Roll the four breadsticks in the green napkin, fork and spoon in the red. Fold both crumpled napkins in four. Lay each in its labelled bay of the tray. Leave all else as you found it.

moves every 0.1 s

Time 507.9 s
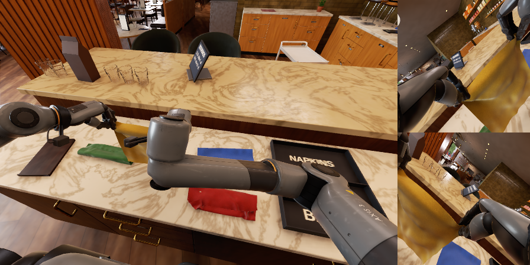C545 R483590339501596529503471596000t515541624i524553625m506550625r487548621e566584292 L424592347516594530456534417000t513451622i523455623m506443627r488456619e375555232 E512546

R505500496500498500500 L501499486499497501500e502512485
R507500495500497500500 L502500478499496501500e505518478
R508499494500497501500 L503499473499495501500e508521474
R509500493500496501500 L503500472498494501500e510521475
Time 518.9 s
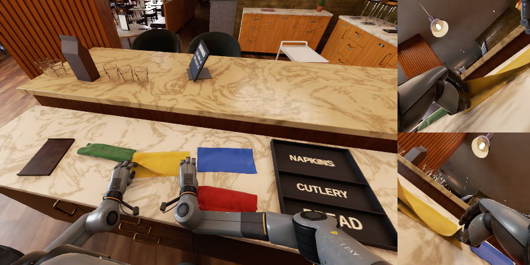C545 R486651346498570572499428570015t517531623i525562625m506562625r486562621e569606272 L426653341498566575501575434014t517468624i525438625m506438624r486438621e399599217 E512546

R499500492 L500501492
R498500486 L499501486t499505501e501495489
R498499483 L499501482e500493487
R499499483 L500501482t499506500
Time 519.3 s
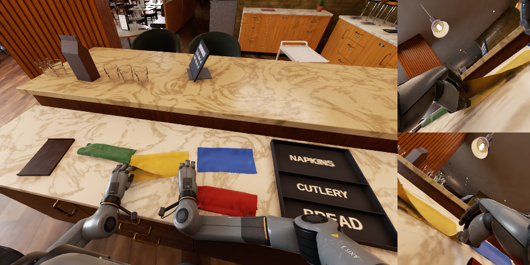C545 R486651341498570572499428570015t517531623i525562625m506562625r486562621e570608270 L426653336498566575501575434013t517468624i525438625m506438624r486438621e399597213 E512546

R499499486 L500501485
R499498491 L499500490
R499497496499500500500 L499499494498500500500
R500493499496499500500 L499495497496501500500
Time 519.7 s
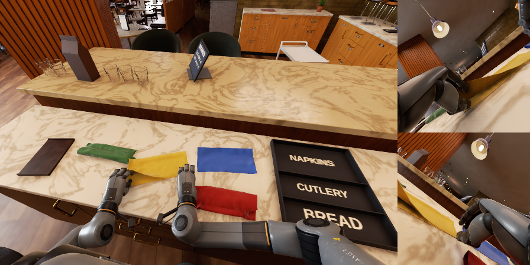C545 R485650336498570571498428570015t517531623i525562625m506562625r486562621e571608269 L426653332498566575501575434015t517469624i525438625m506438624r486438621e398594210 E512546

R501488500494498499500 L499490499494502500500
R502483500492497499500e513492506 L498484500491503501500t500501500
R502480500491496500500e514490507 L498481500489504501500t501497499
R501479501490496499500 L498479501488504500500t501496499
